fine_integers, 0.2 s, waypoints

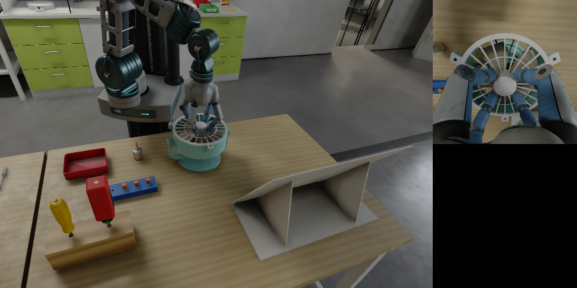R 314 328 157, 0 0 -100, 34 94 0, 50, tips 0 -34 158, 35 0 157, 0 34 158, -34 0 158. Base. Camera 1036 394 654, -78 -1 -62, -7 99 8
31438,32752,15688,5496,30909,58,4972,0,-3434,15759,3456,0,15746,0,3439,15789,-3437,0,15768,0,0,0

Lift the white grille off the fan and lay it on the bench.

31431,32723,15482,5495,30923,29,3944,0,-3004,15754,3034,0,15742,0,2887,15782,-2838,0,15768,-4,18,5
